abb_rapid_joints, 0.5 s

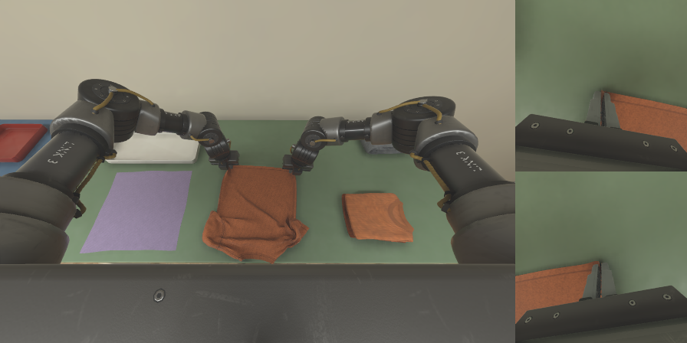R joints 77 19 -114 86 -53 -23 -21, 563 -151 16, 27 3 -96, -7 -100 -5, 4. L joints 82 12 -125 79 -44 -13 -25, 587 124 16, 26 -7 -96, -6 -100 6, 4. Torso joints 816. Base. Head 0 57. Camera 119 0 698, 54 0 -84, 0 -100 0
T_ROB_R: MoveAbsJ [77.3,19.0,-114.0,85.7,-52.7,-23.2,-21.3], vmax, fine, tool0;
T_ROB_R: g_MoveTo 4.1;
T_ROB_L: MoveAbsJ [82.3,12.0,-124.8,79.3,-43.8,-13.4,-24.8], vmax, fine, tool0;
T_ROB_L: g_MoveTo 4.0;
Set_torso [815.8];
Set_base [0.0,0.0,0.0];
Set_head [0.0,57.3];

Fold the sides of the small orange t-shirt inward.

T_ROB_R: MoveAbsJ [77.2,18.3,-113.9,85.2,-53.0,-23.2,-21.1], vmax, fine, tool0;
T_ROB_R: g_MoveTo 0.0;
T_ROB_L: MoveAbsJ [82.2,11.6,-124.8,79.1,-44.1,-13.6,-24.5], vmax, fine, tool0;
T_ROB_L: g_MoveTo 0.0;
Set_head [-0.2,57.3];
